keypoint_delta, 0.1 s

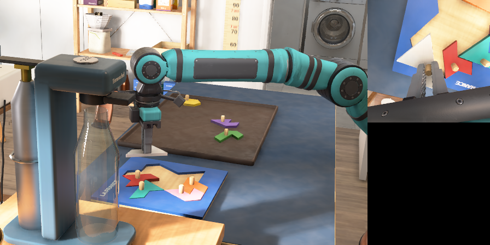R -77 556 1362, 0 100 0, 29 1 -96, 12. Camera 633, 1 33 94, 100 -4 0

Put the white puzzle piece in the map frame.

R494511477504500487498500510
